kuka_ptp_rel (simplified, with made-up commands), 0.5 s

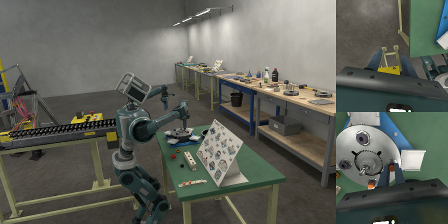R joints 103 -8 -101 60 -72 85 -74, 485 102 105, 0 1 -100, 64 77 0, 14. L joints 106 72 -84 94 -83 111 -6, 424 425 201, 0 0 -100, -49 -87 0, 50. Torso joints 351. Base. Camera -204 -1638 819, 28 91 -29, 94 -32 -8

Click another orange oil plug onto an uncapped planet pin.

R: PTP_REL {A1 -1.20, A2 -0.16, A3 -0.66, A4 -0.08, A5 -0.58, A6 -1.05, A7 0.45}
R: GRIP(0.4)
L: PTP_REL {A1 -0.09, A2 -0.16, A3 -0.06, A4 -0.32, A5 -0.06, A6 -0.06, A7 -0.17}
